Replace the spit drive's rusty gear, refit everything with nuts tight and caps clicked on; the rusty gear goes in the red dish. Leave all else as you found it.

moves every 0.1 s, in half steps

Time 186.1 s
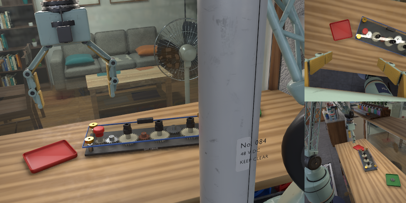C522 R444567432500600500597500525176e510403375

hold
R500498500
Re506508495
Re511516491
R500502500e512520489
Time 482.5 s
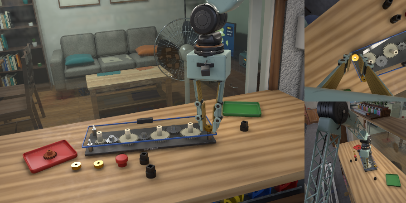C522 R540606463500600500415500552028e612444411

R500500500500584500500
R500500500500584500500
R500500500500584500500
R500500500500582500500
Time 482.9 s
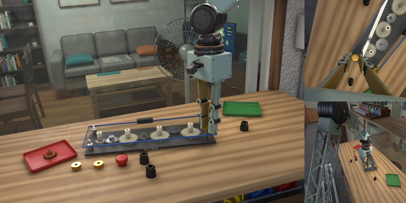C522 R540606463500600500461500592028e612444411

R500500500500582500500
R500500500500584500500
R500500500500584500500
R500500500500584500500
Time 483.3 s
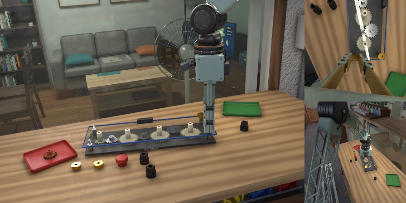C522 R540606463500600500521500598028e612444411

R501500498500582500500
R501500498500584500500
R501500498500580500500
R501500498500560500500
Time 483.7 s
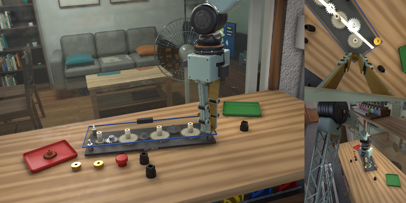C522 R540606463500600500572500570028e612444411

R501500498500540500500
R501500498500530500500
R501500498500528500500
R501500498500526500500
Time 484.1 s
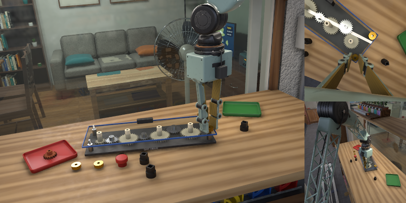C522 R540606463500600500586500551028e612444411

R501500498500530500500
R501500498498550499500
R500500500498572499500
R499500502500582500500
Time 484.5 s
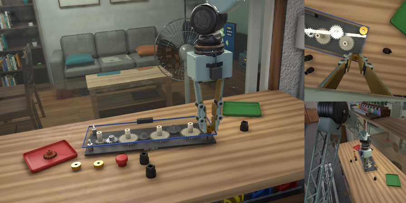C522 R540606463500600500599500512026e612444411

R499500502500580500500
R500500500500500500500
hold
hold
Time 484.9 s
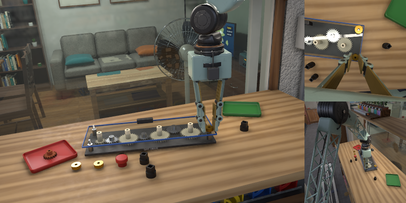C522 R540606463500600500600500504026e612444411

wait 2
R500500500500502500500
R500500500500532500500
R500500500500566500500
R500500500500586500500
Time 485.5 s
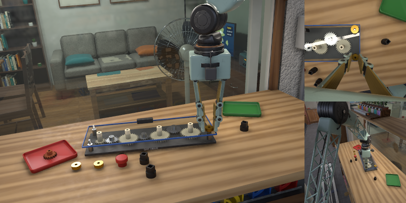C522 R540606463500600500599500483026e612444411

R500500500500590500500
R500500500500592500500
R500500500500586500515
R500500500500556500500
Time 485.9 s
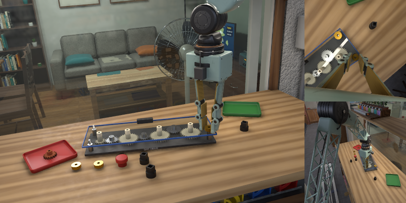C522 R540606463500600500570500429029e612444411

hold
hold
hold
hold
R500482500
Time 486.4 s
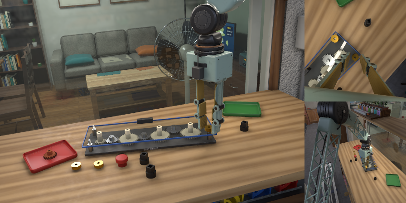C522 R540606463500600500563500422044e612444411

R497466498500494500500
R478464492500468500500
R453480487500438500500
R428492482499420497500
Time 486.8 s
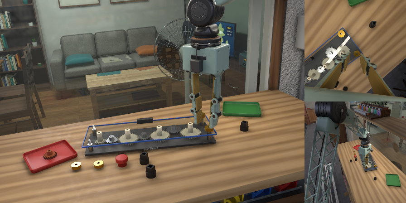C522 R536600461500600500579500439044e613443409

R415498475501418498500
R408502475500418500500
R409500474499418502500
R408502475499418502500
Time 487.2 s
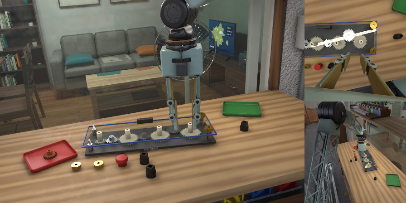C522 R517600456502600500600498495044e601449407

R409502474498420503500
R409500474499420504500
R408502475499420504500
R409502474501420503500
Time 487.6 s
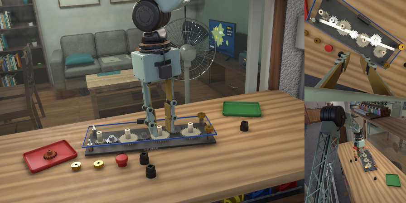C522 R498600450502600500585499552044e589456406

R409502476499418502500
R409500474498418503500
R408502475499420504500
R409502474499420504500
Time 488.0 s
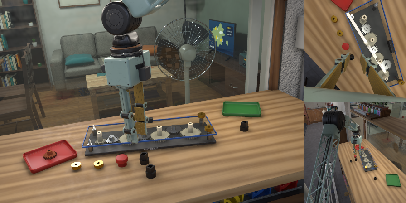C522 R479600445502600500541499591044e576465404

R409502474499418504500
R411504475499418504500
R412508476499420504500
R420522479501420503500
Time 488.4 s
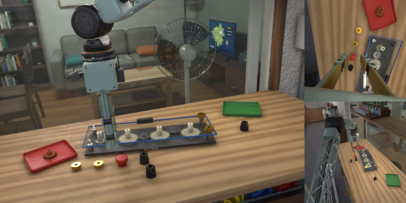C522 R460600439502600500482500598044e564476402

R434540483501420503500
R459550489498418503500
R482546495498424503500
R496532499499454504500
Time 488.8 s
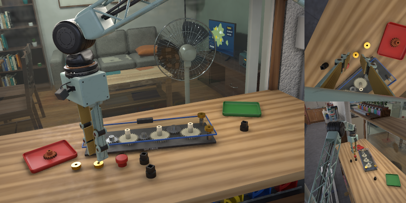C522 R450609436502600500430502572044e555486402

R500518500
R502508501501498503500
hold
R500502500
